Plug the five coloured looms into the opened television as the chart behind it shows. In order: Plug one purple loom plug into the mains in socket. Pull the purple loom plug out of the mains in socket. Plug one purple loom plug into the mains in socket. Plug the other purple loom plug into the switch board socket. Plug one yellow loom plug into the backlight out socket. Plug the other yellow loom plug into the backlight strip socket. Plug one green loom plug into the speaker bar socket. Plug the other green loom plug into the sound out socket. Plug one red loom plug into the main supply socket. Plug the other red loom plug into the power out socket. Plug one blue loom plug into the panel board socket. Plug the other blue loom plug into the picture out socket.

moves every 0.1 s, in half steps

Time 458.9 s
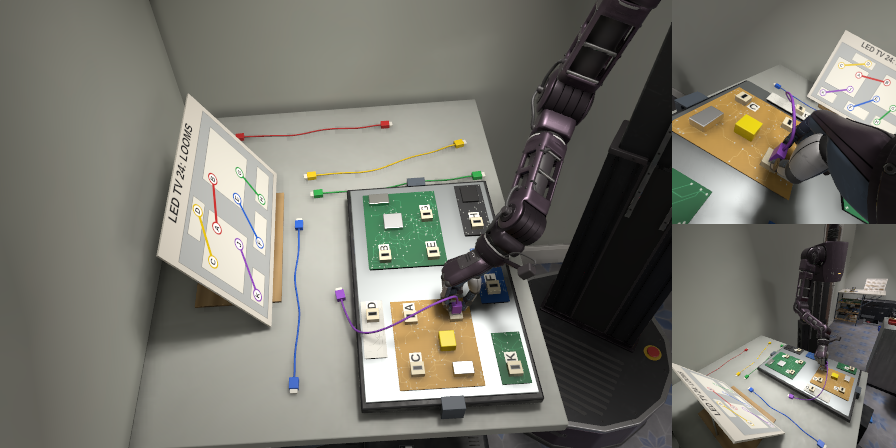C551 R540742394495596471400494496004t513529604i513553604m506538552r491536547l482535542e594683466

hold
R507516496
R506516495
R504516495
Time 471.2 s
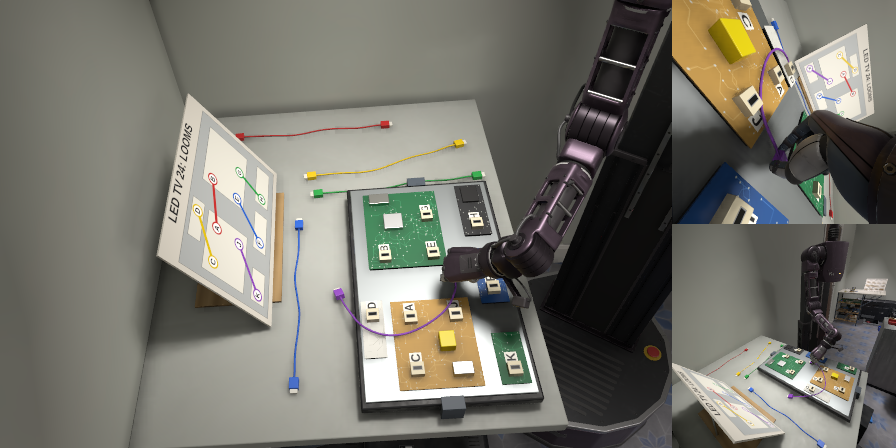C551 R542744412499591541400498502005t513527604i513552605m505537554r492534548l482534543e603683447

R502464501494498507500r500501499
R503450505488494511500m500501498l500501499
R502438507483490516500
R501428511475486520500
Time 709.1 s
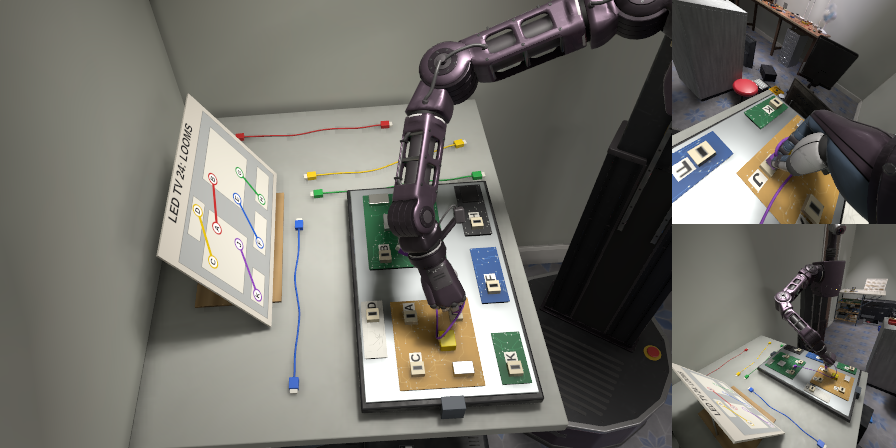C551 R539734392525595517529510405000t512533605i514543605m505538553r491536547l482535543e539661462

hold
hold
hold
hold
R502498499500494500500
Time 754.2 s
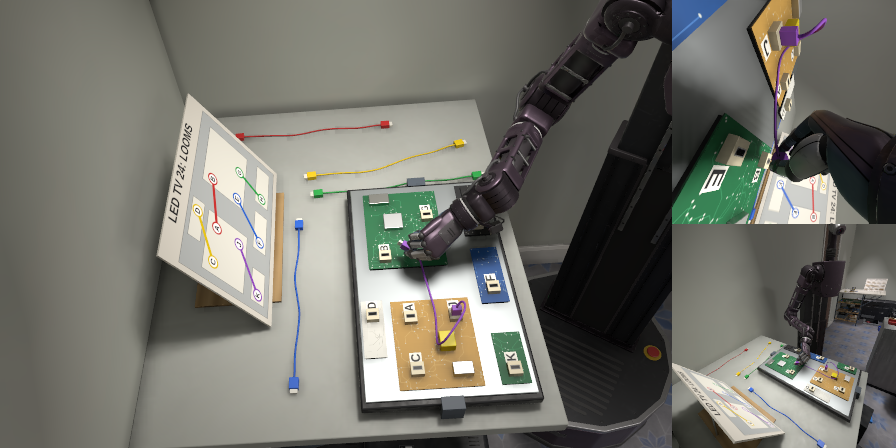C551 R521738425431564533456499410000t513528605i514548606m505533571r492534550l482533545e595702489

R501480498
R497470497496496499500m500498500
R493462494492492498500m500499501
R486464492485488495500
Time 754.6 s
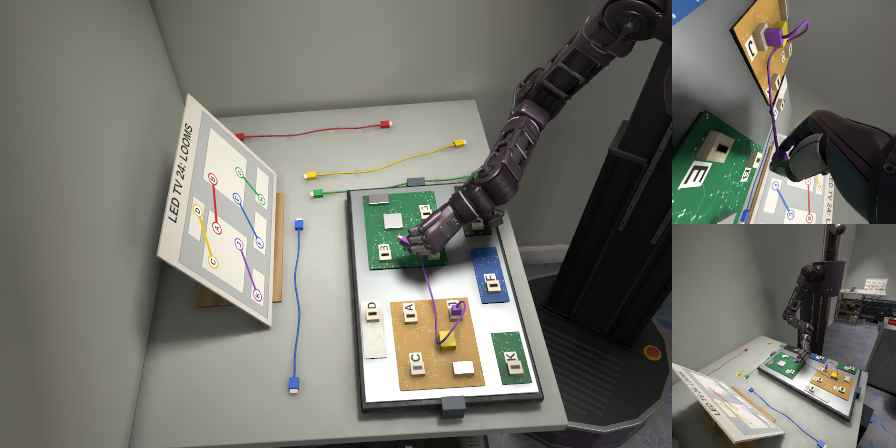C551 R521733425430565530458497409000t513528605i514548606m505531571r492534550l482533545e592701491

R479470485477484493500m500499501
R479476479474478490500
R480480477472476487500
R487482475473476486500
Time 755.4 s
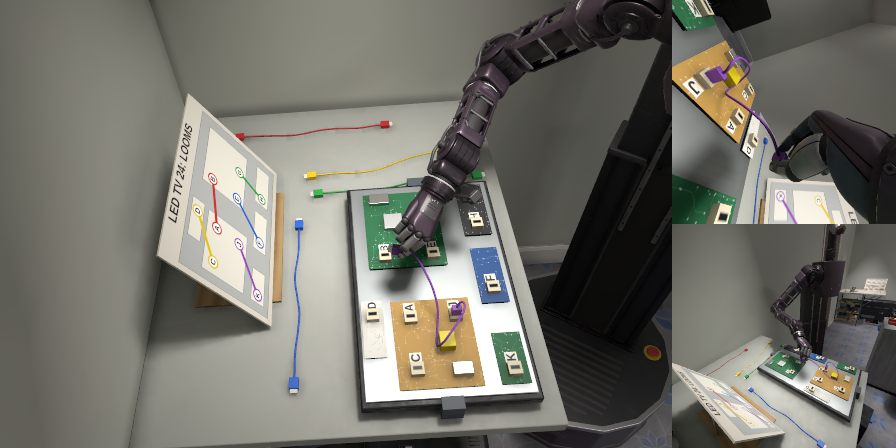C551 R517724414445582483484470406000t513528605i514548606m505530572r492534550l482533545e572685503

R525476459483476472500
R532478455486476471500
R539478453486476469500
R544478453489478467500
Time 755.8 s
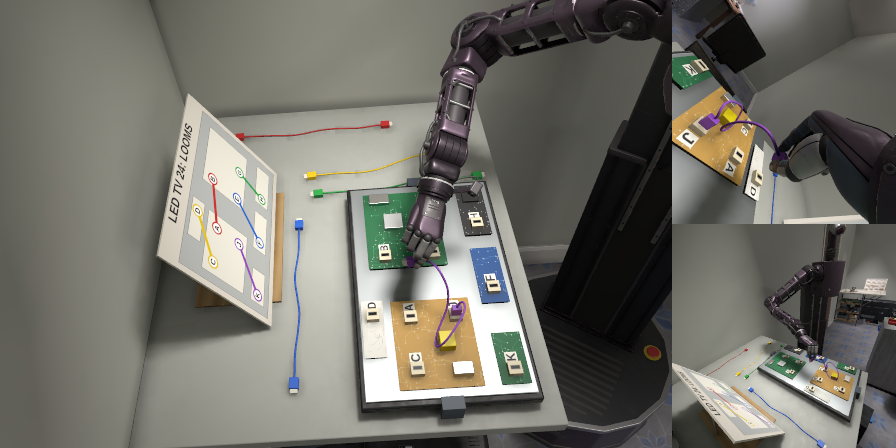C551 R523720405467588467493462408000t513528605i514548606m505530572r492534550l482533545e558672502

R550478450491478466500
R559478449494480465500
R564480448496482463500
R571482446499484462500
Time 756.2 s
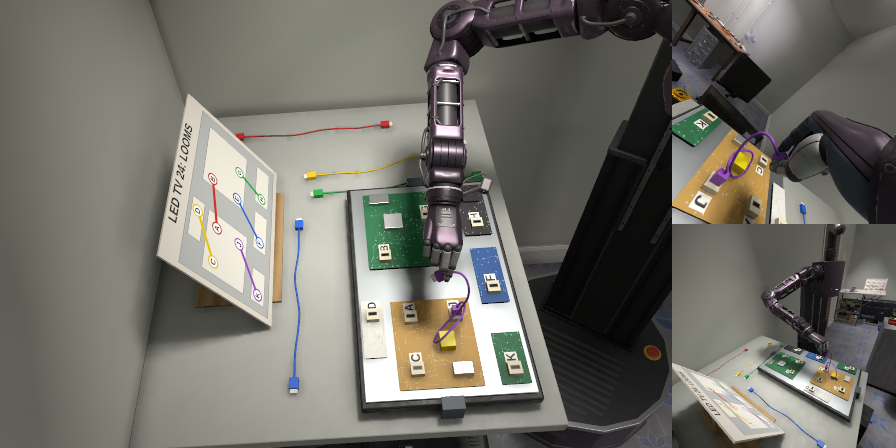C551 R535716394494591460496459409000t513528605i514548606m505530572r492534550l482533545e547661494

R575484445500486460500
R581490445502490459500
R578496448506494460500
R571506451510498461500
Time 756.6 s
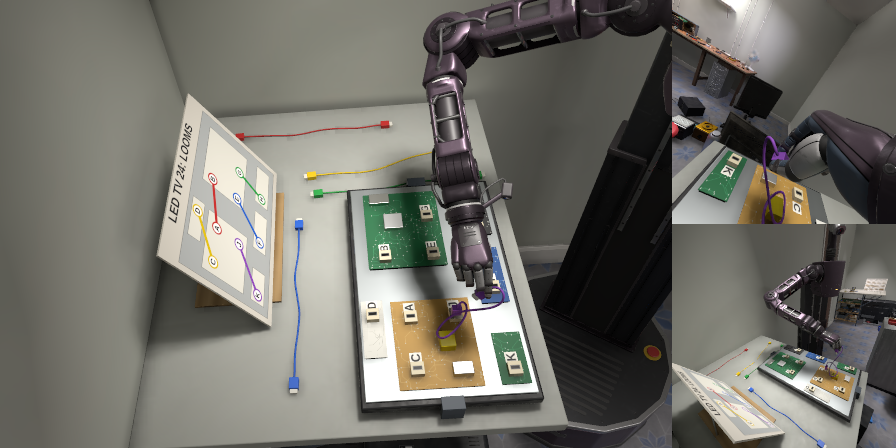C551 R551714384523590462491463408000t513528605i514548606m505530572r492534550l482533545e544663485

R558516455513500462500
R541528460515500463500
R527534464517498463500
R515536465519494466500
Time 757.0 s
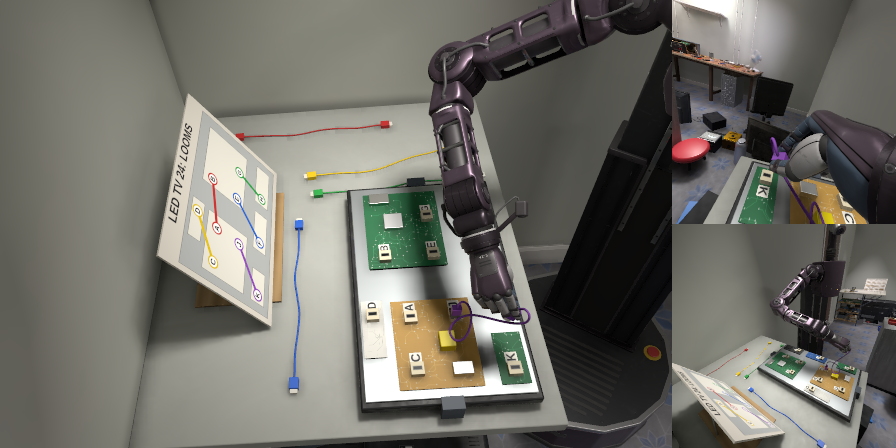C551 R560719376547584472483477404000t513528605i514548606m505530572r492534550l482533545e546672475

R508534465520490468500
R503532461520486468500
R502530459521484471500
R501532461520484475500
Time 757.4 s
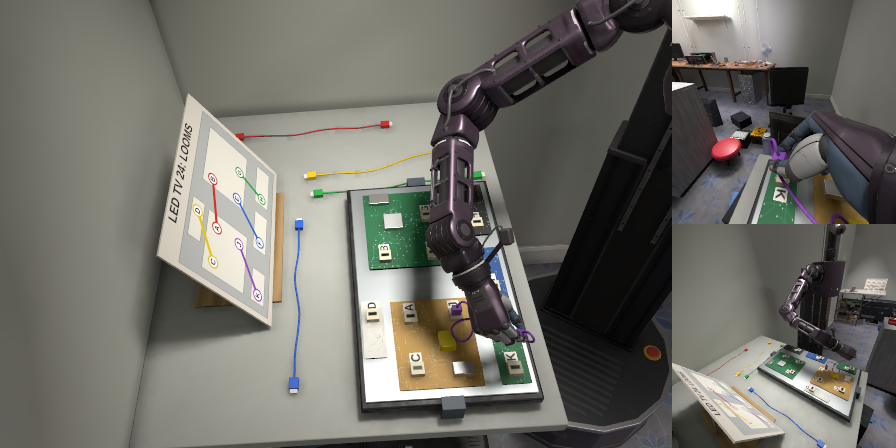C551 R562725369567574489489494401000t513528605i514548606m505530572r492534550l482533545e549679459

R502536467519486479500
R501540477513490485500
R502540488508494494500
R501534496
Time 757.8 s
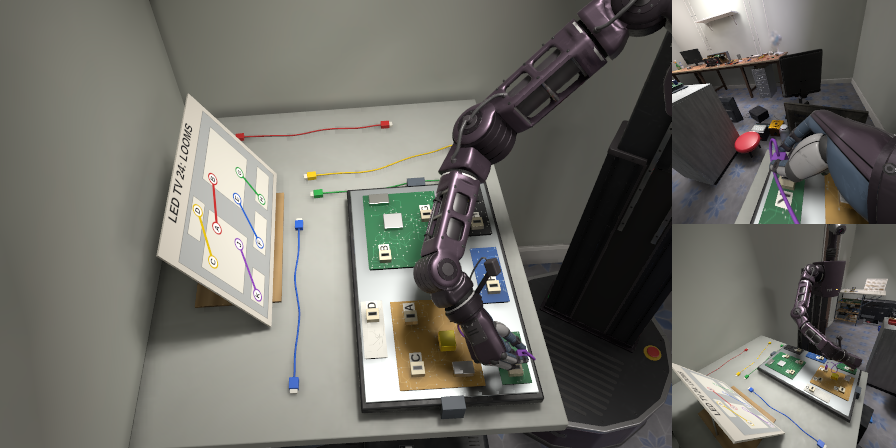C551 R562733364575566501497505400000t513528605i514548606m505530572r492534550l482533545e554681443

R502522501502500501500
R502512501500500500500
hold
hold
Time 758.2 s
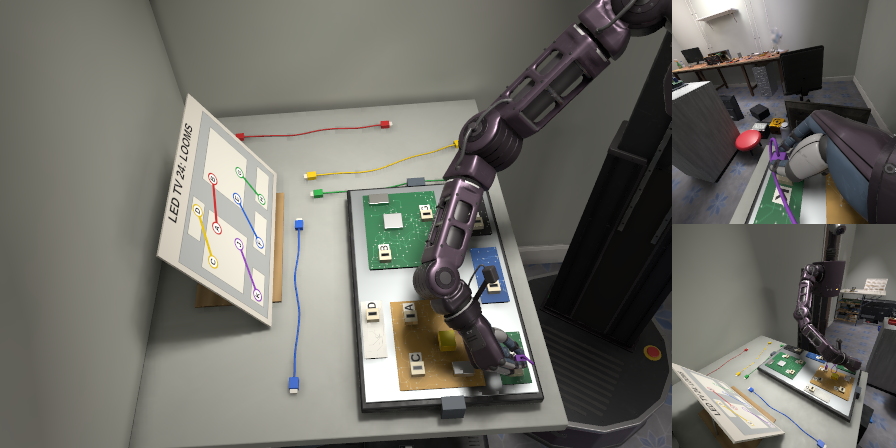C551 R562736364576565502498505400000t513528605i514548606m505530572r492534550l482533545e556682441

hold
hold
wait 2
R503498503
hold
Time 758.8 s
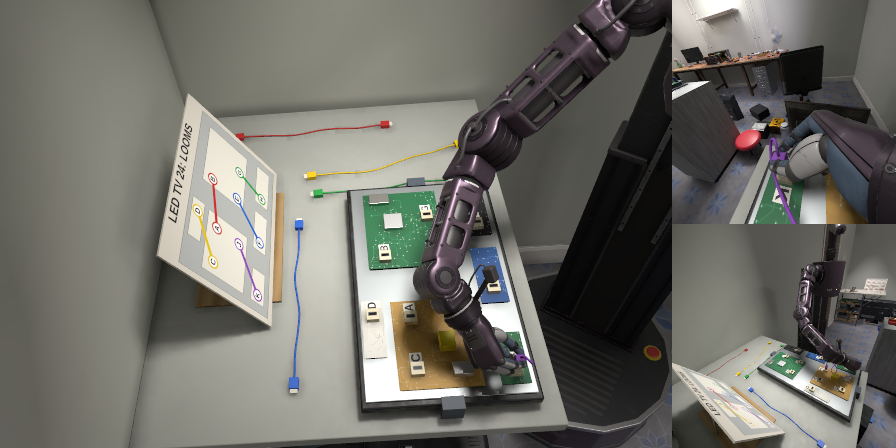C551 R562736364575566502498505400000t513528605i514548606m505530572r492534550l482533545e556682441

hold
hold
R502502499496502501500m500500503
R502504501494504500500
R504504501492506500500
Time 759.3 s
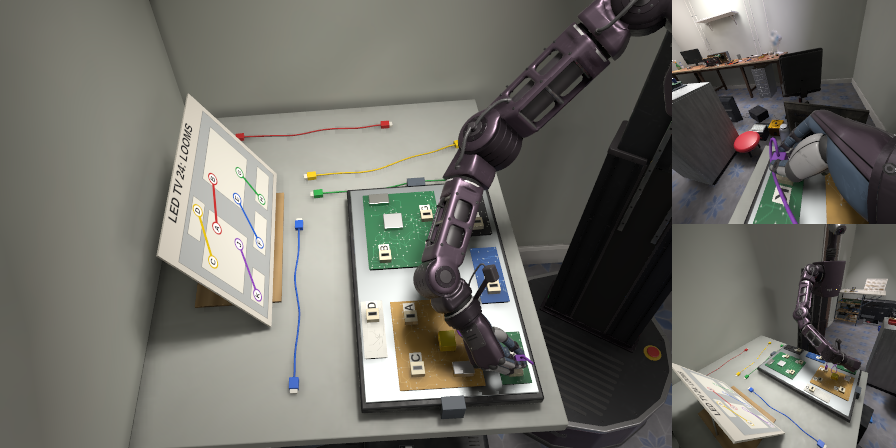C551 R562737364575566499496503400000t513528605i514548606m505530574r492534550l482533545e556683442

R504504501492506500500m500499503
R504504501494504500500
Rm500499503
hold
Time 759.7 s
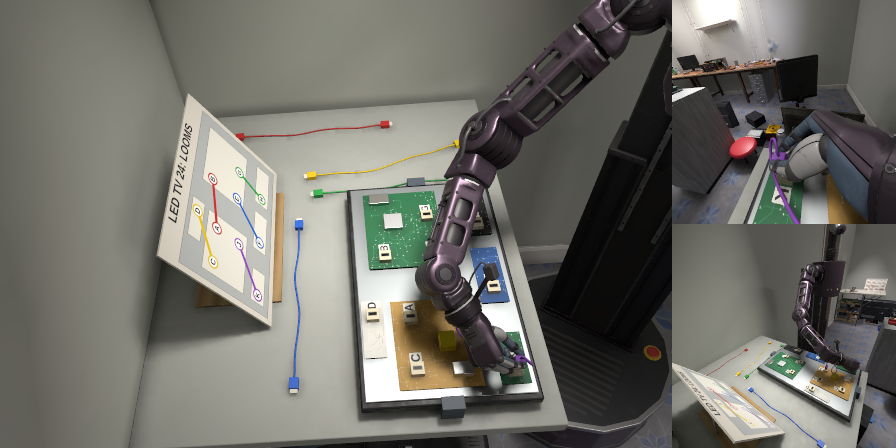C551 R562738364575565494493499400000t513528605i514548606m505529577r492534550l482533545e557684444

hold
hold
R502500501
R502502501499498502500
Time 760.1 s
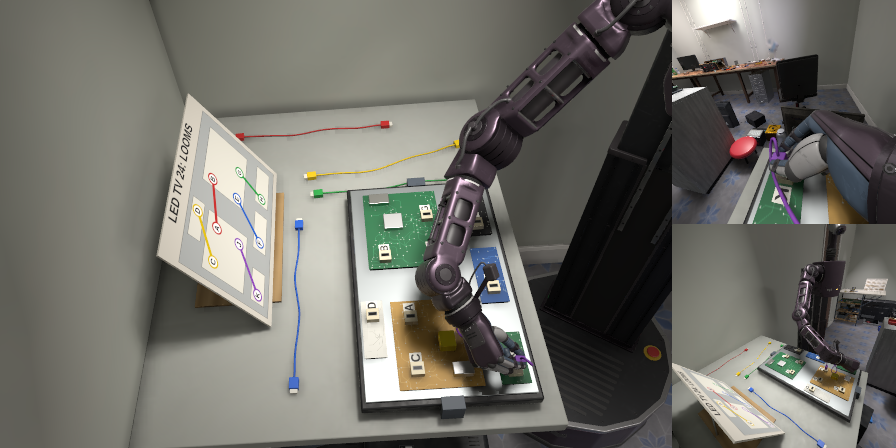C551 R562738364575565494494499400000t514528605i514548606m505528577r492534550l482533545e557684444

R502504499498496508500
R502506499498496514500
R502502501499498525500
R502498501498500533500
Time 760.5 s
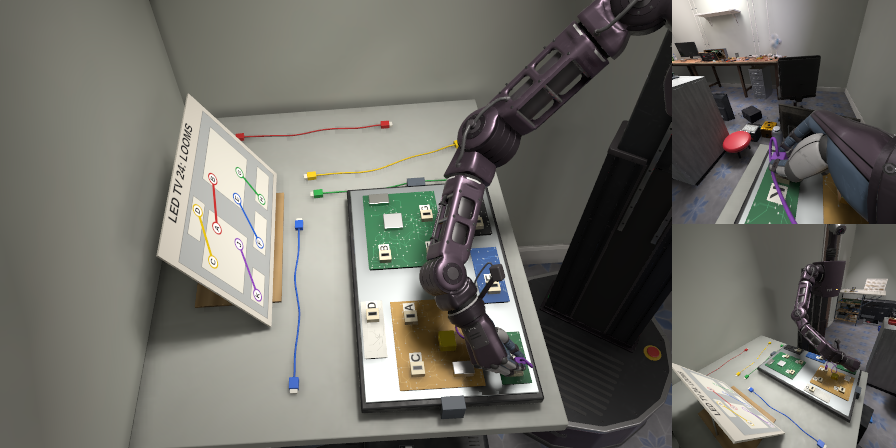C551 R562739364567574495496497400000t514528605i514548606m505528577r492534550l482533545e556684445

R501496502499500539500
R504496501498498541500e474478530
R504496501498498541500
R504498499499500539500
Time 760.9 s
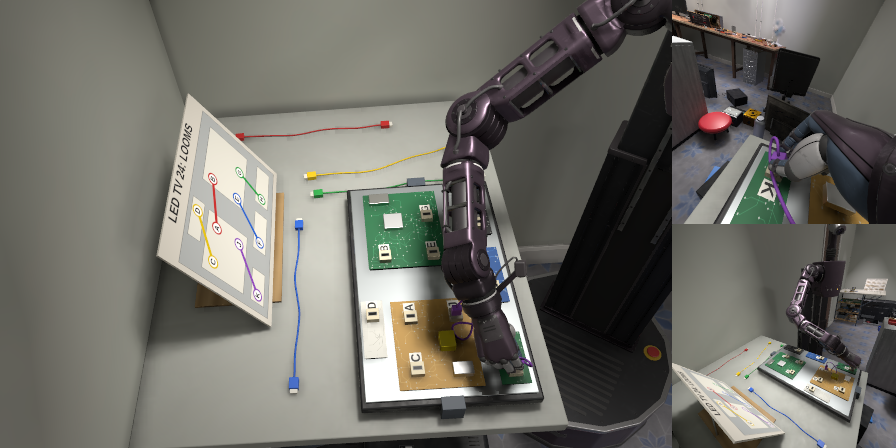C551 R562739364543590495498495400000t514528605i514548606m505528578r492534550l482533545e551680451

R506498500499500539500
R508498500499498537500
R506500500499498531500
R504500499498500520500
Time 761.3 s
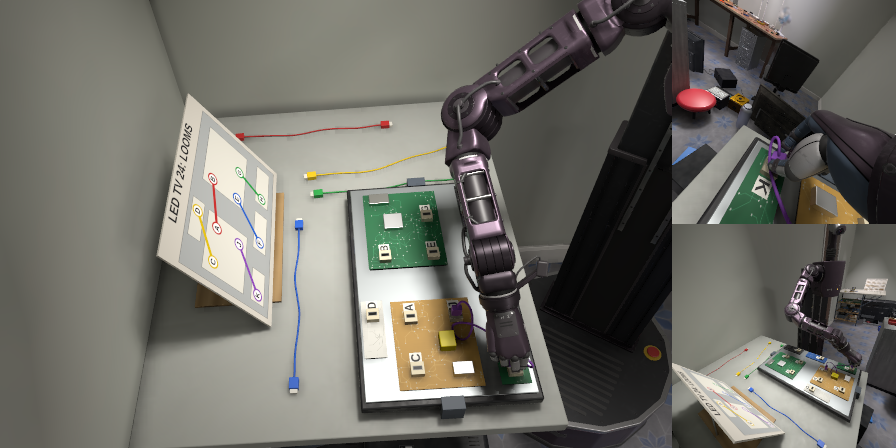C551 R562739364520598494500493400000t514528605i514548606m505528578r492534550l482533545e549678453

R502500501499500510500
hold
hold
hold
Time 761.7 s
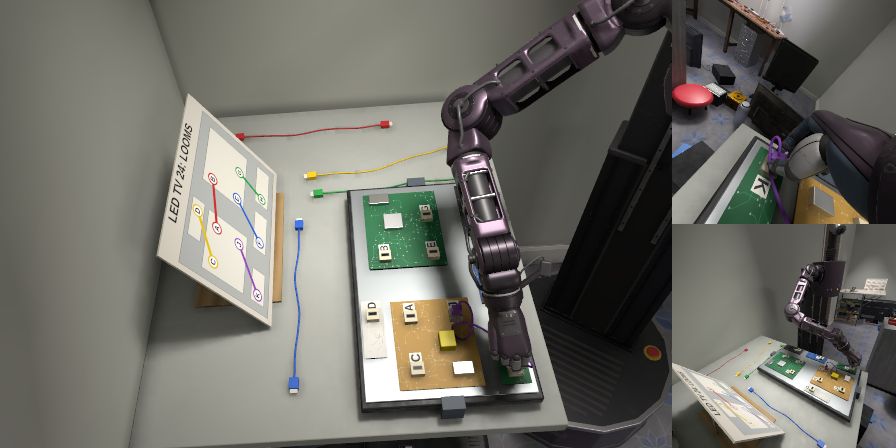C551 R562738364518598493500493400000t514528605i514548606m505528578r492534550l482533545e549678454

hold
R501498498
R500496500501500496500
R498494499502498488500
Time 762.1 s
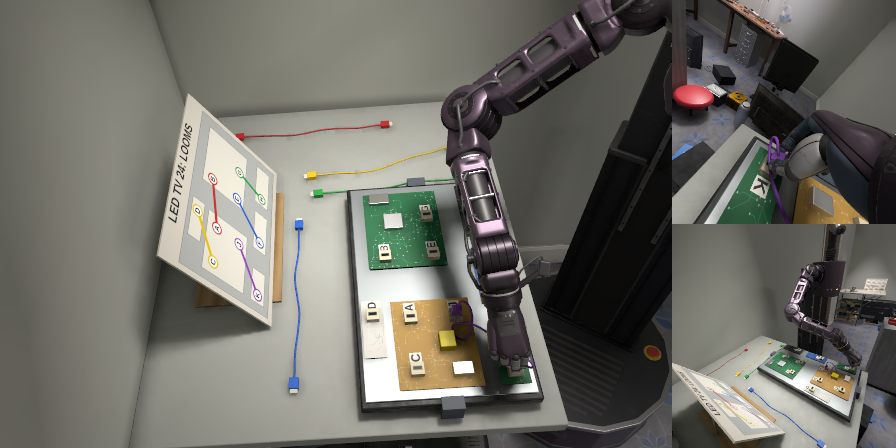C551 R562738364520598494500494400000t514528605i514548606m505528578r492534550l482533545e549678453

R498494499503498478500
R497496497503498470500
R497498497505496464500
R496500499504496459500
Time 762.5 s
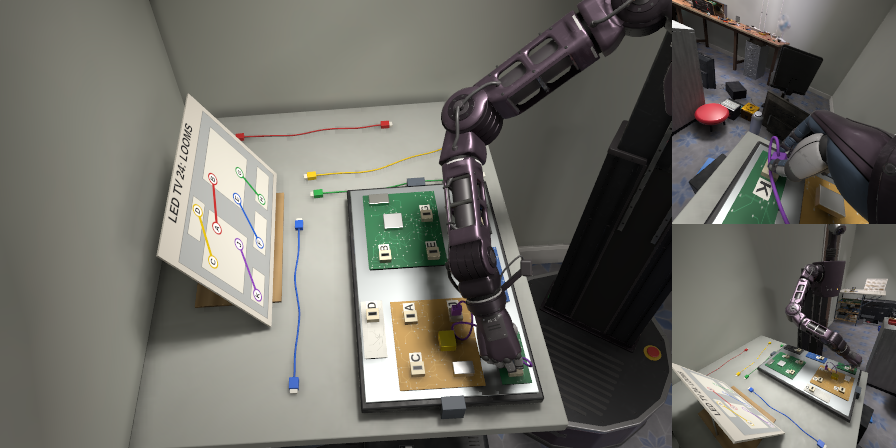C551 R561737364541591497502496400000t514528605i514548606m505528578r492534550l482533545e549677451

R496500499504496459500
R498500499504496459500
R499500498504496459500
R499502498505496464500
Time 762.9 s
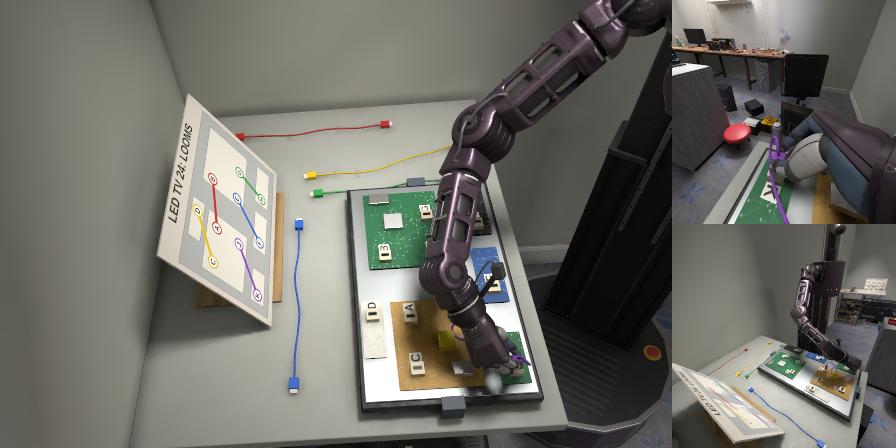C551 R561737364566575501503498400000t514528605i514548606m505528578r492534550l482533545e553681444

R499502498503496470500
R500502500502498480500
R502502501502500488500
hold
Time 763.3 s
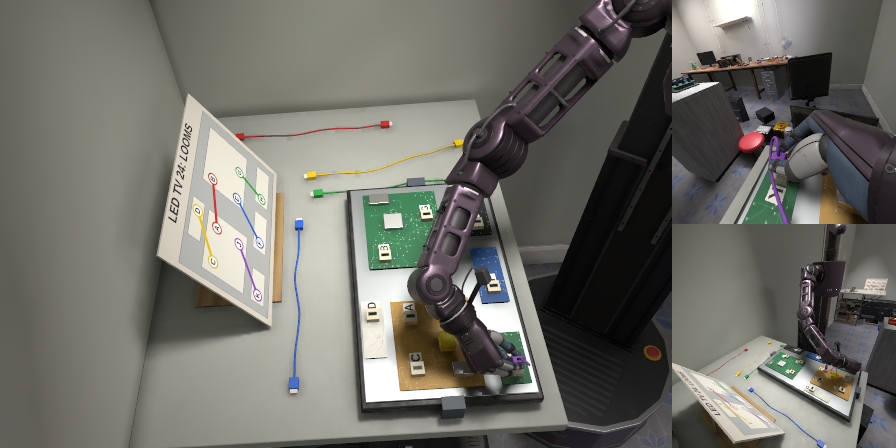C551 R561738363576565503505499400000t514528605i514548606m505528578r492534550l482533545e557681436

hold
hold
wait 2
R501500502497502497500
R501500502496504493500
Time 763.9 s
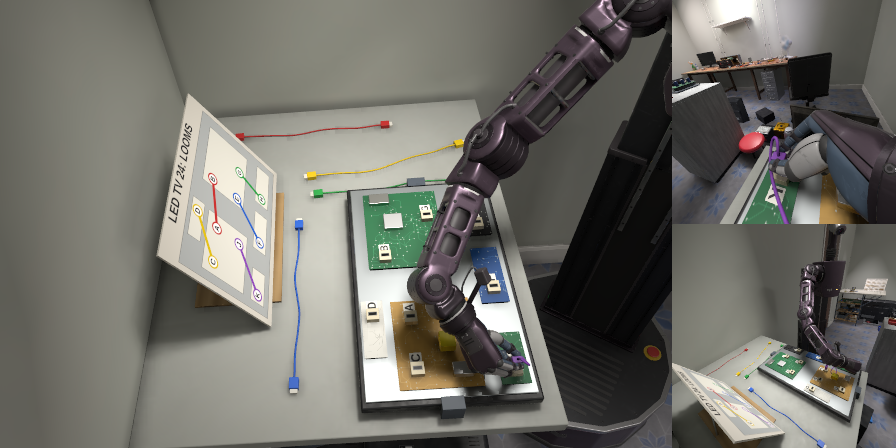C551 R561738363576565502504499400000t514528605i514548606m505528578r492534550l482533545e557681435

R501502502493506488500
R501502502492506485500
R501502502493504488500
R503502503496502493500
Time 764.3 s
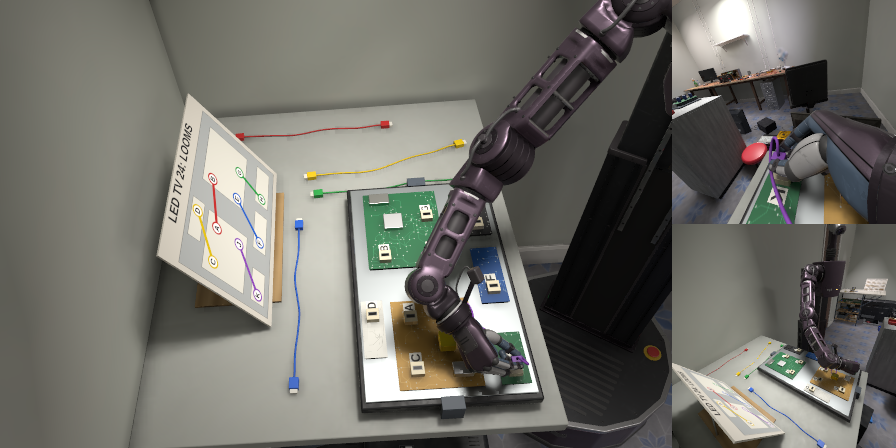C551 R561738364582558496500494400000t514528605i514548606m505528578r492534550l482533545e560682432

R504504501
R504506501
R502504501
hold
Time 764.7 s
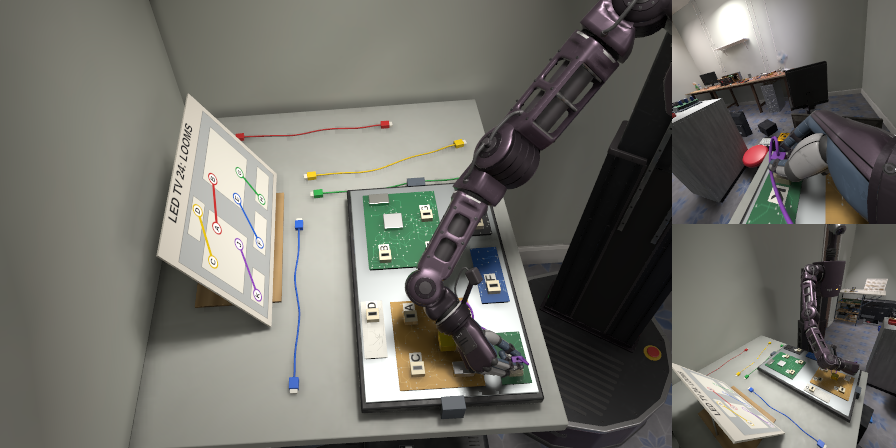C551 R561739364582557496500493400000t514528605i514548606m505528578r492534550l482533545e561682430

R502502501
hold
hold
hold
hold
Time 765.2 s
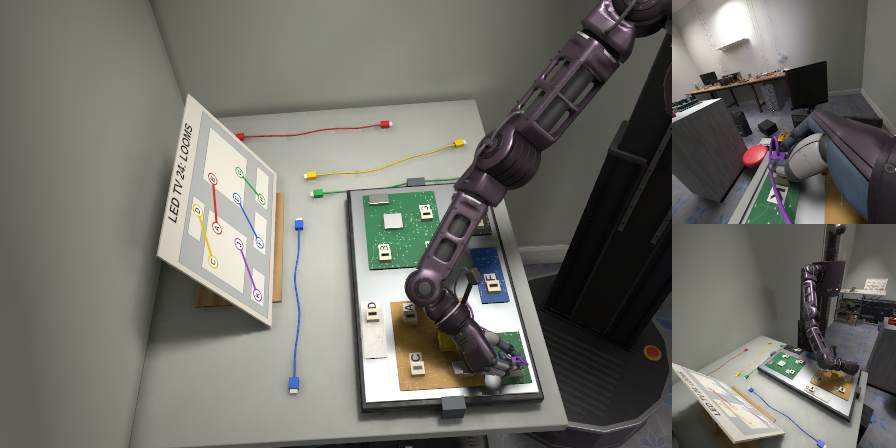C551 R561739364582557496500493400000t514528605i514548606m505528578r492534550l482533545e561682430

R504500501
R506498500
R515496500501502502500
R525496501501502504500
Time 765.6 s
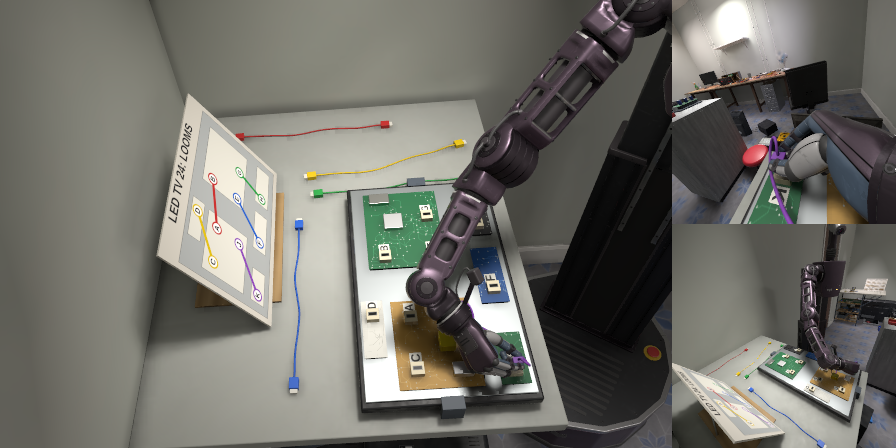C551 R562739364582557496499493400000t514528605i514548606m505528578r492534550l482533545e560683433

R529500502500502506500
R527504502500502508500
R518506501500502515500
R510506501499500523500
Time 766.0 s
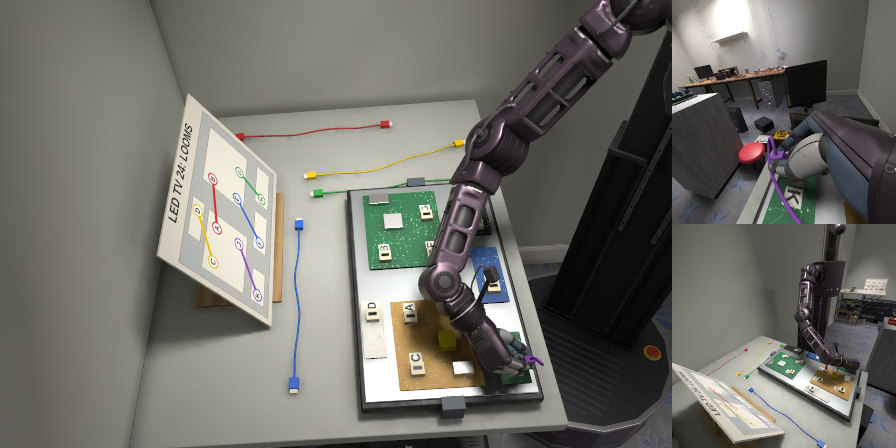C551 R567739364578562495499493400000t514528605i514548606m505528578r492534550l482533545e559686442

R502504501499500531500
R502498501497500537500e474484536
R502496499499500539500
R502496501498500541500
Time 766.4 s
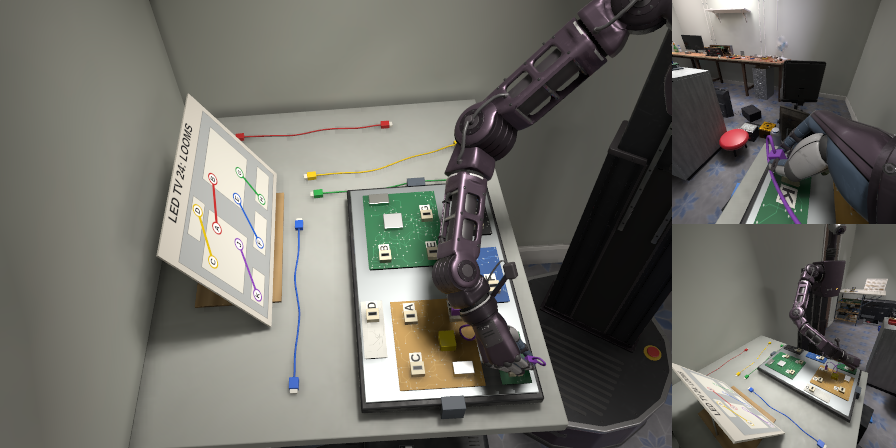C551 R566740364560580494501492400000t515528605i514548606m505528578r492534550l482533545e554683449

R502496499498500541500
R504496499500500542500
R506498500500500540500
R508498500499500539500
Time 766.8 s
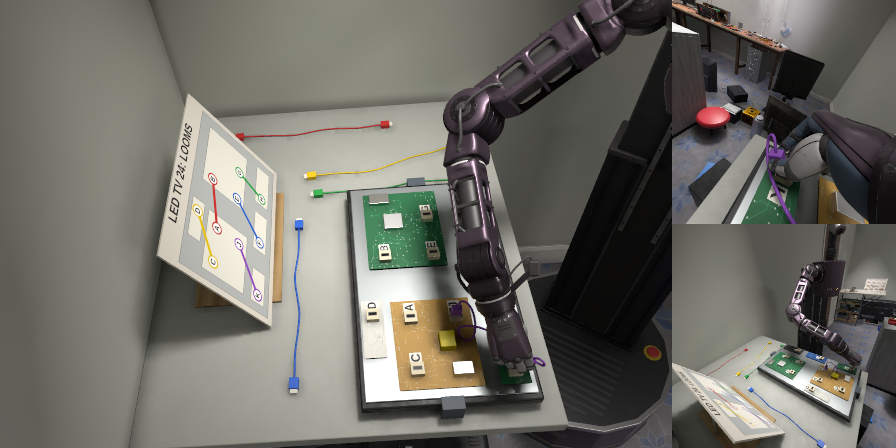C551 R566740364535593494503492400000t515528605i514548606m505528578r492534550l482533545e549678452

R508494500498500533500
R506490500499500523500
R501488498500500513500
R494488498500500506500
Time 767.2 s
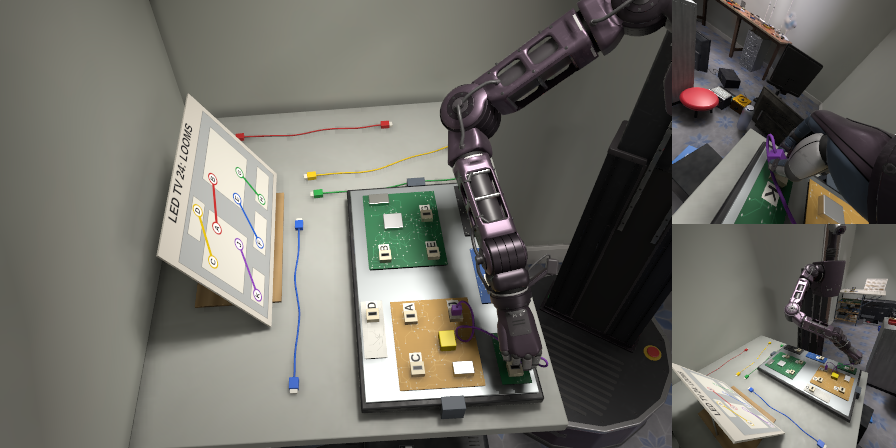C551 R566738364518598493504492400000t515528605i514548606m505528578r492534550l482533545e548677453

R487492500
R483496501
R485498500
R490498499
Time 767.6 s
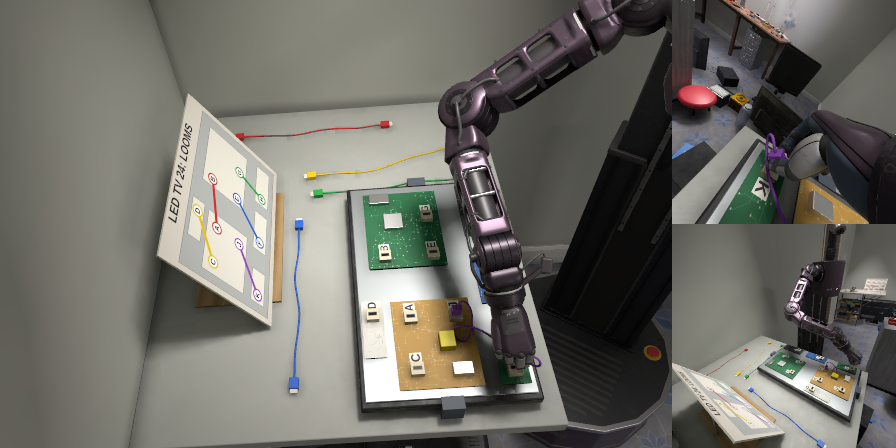C551 R563737364517598493504492400000t515528605i514548606m505528578r492534550l482533545e547676453

hold
hold
R502500499
hold
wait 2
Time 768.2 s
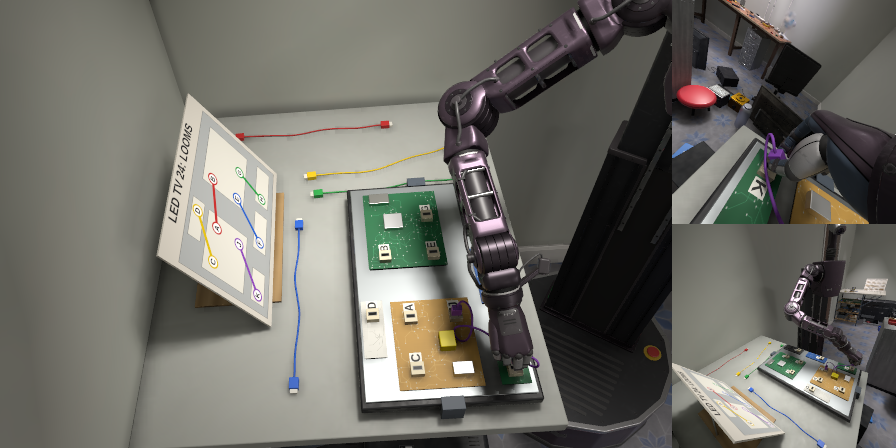C551 R562737364517598493504492400000t515528605i514548606m505528578r492534550l482533545e547676453

R506498502
R510498501501500498500
R513500500500498492500
R515500500501498484500
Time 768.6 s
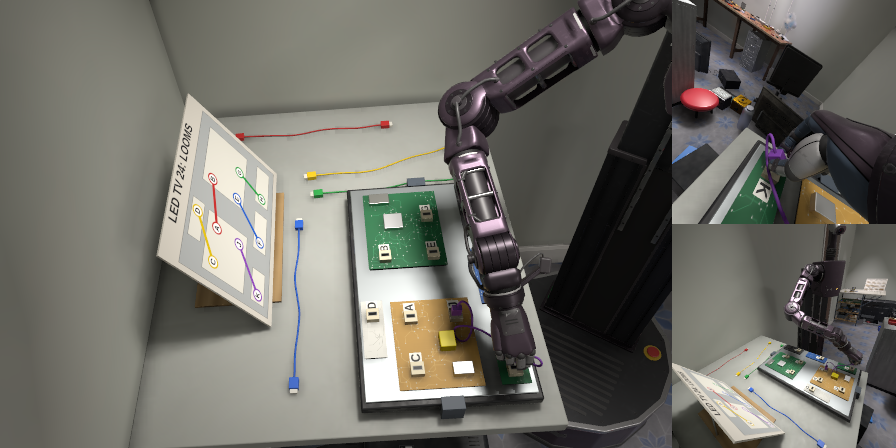C551 R564737364521597493505492400000t515528605i514548606m505528578r492534550l482533545e547676453

R512500502501500475500
R508502500504500468500
R504502499503498463500
R502502499503498461500
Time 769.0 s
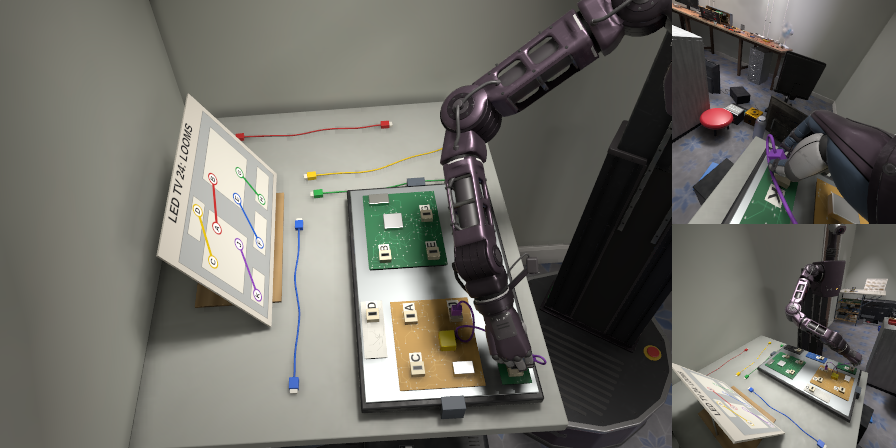C551 R566737364547588496504494400000t515528605i514548606m505528578r492534550l482533545e549678450

R504502499502500459500
R504502499502500459500
R506502500502498459500
R506502500503498461500
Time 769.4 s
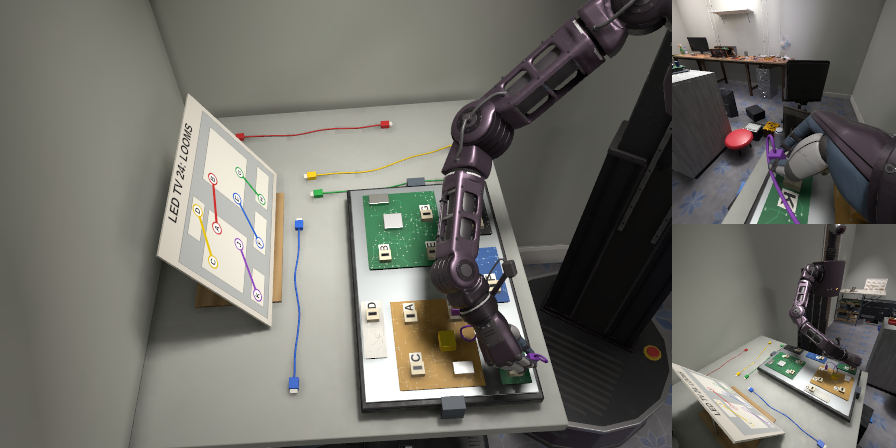C551 R567737364568574498503494400000t515528605i514548606m505528578r492534550l482533545e553681447

R504504499504500468500
R504504501502500473500
R502506501501500484500
R502508501
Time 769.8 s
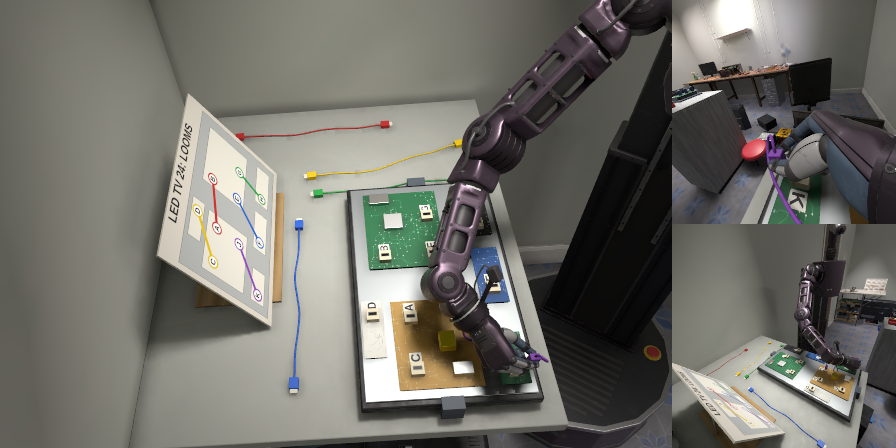C551 R568738364579561498502495400000t515528605i514548606m505528578r492534550l482533545e557684441

R502510499501500498500
R502510501
R502510501
R502506501
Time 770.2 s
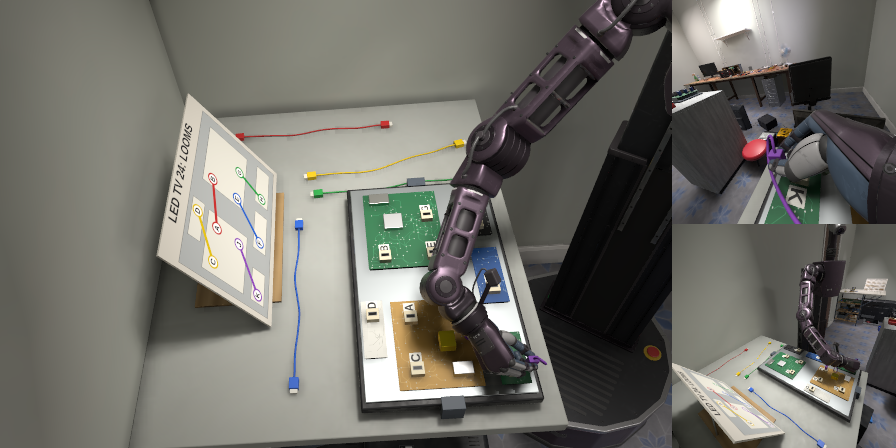C551 R568740364579561499502495400000t515528605i514548606m505528578r492534550l482533545e559684438

R502504499
hold
hold
R502498501
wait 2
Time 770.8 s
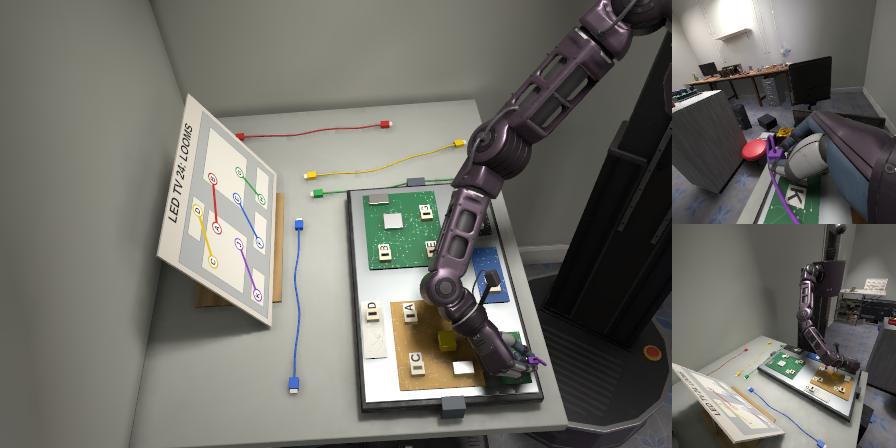C551 R568741364579561499502495400000t515528605i514548606m505528578r492534550l482533545e559684438

R500498500501502502500
R498498501504506507500
R498498501503506518500
R499496502500506527500
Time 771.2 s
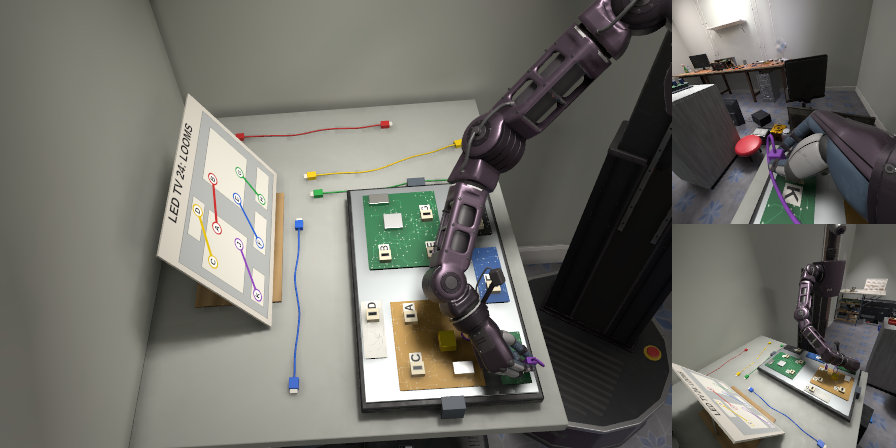C551 R567741364574567497499497400000t515528605i514548606m505528578r492534550l482533545e557684441

R499494502500504534500
R501494502499502539500e466476536
R502494501498500541500
R504494499498500541500
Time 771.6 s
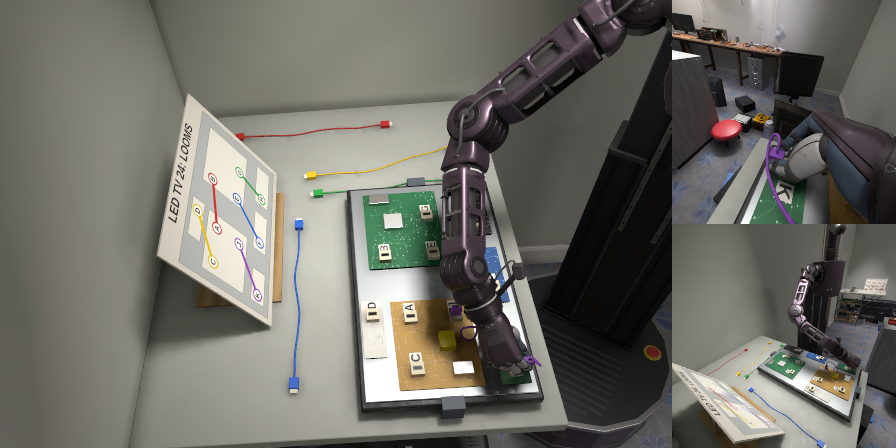C551 R566741364553585496499496400000t515528605i514548606m505528578r492534550l482533545e551680449

R504494499498500541500
R506496500498500541500
R506496500499500539500
R508496500499500539500
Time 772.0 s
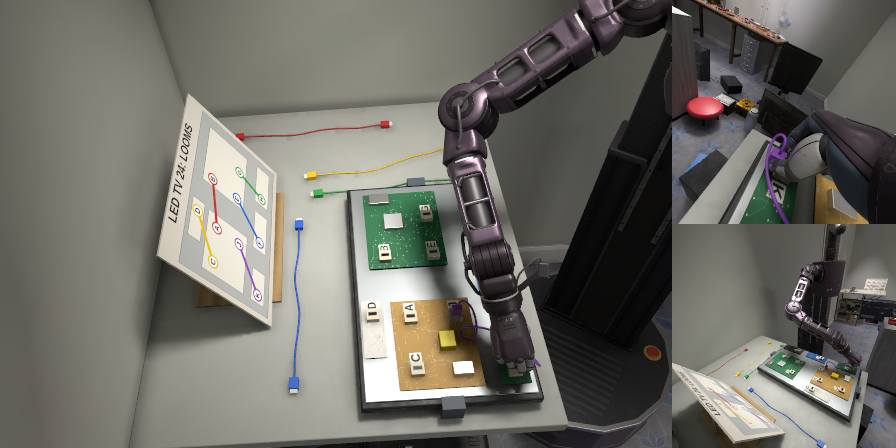C551 R566740364527596495500494400000t515528605i514548606m505528578r492534550l482533545e547674451

R508496500499500539500
R508496500500500535500
R506490500499500523500
R504486499498500512500
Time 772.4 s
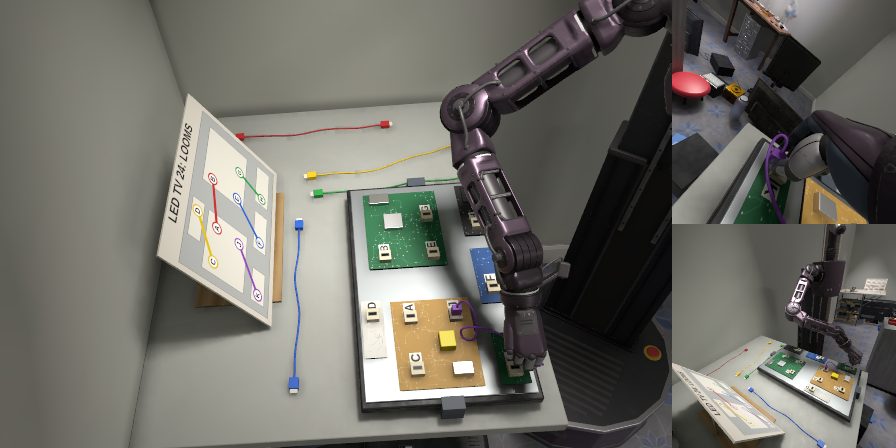C551 R567739364507600494502493400000t515528605i514548606m505528578r492534550l482533545e548676452

R494488498500500506500
R488490498
R482494499
R481498501
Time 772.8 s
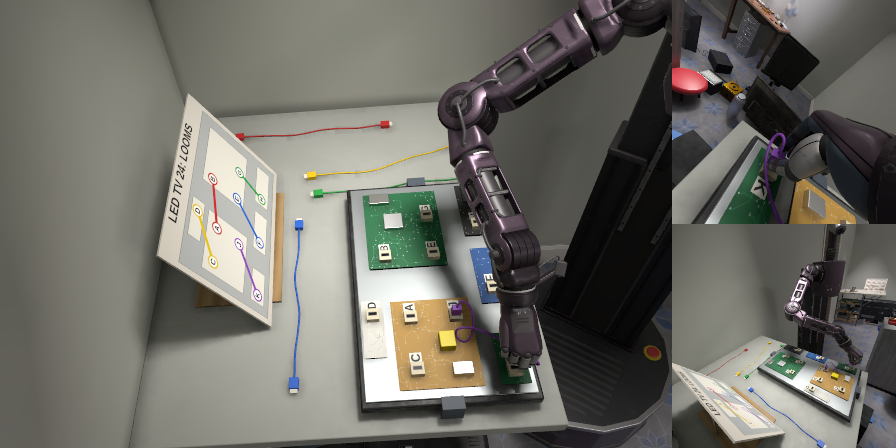C551 R564737364505600494502494400000t515528605i514548606m505528578r492534550l482533545e547675452

R487500500
R494502500
hold
hold
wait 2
